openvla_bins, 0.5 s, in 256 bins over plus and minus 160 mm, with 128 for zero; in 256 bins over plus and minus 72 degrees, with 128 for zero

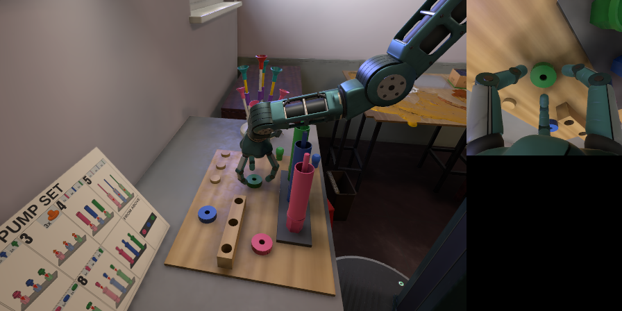R 69 61 799, 2 82 57, 15 56 -82, 67, tips 0 -41 153, 36 21 152, -36 21 152. Base. Camera 549, -2 -83 -56

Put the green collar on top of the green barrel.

127 140 137 128 128 128 87 128 133 128 124 126 128 132 126 128 128 128 128
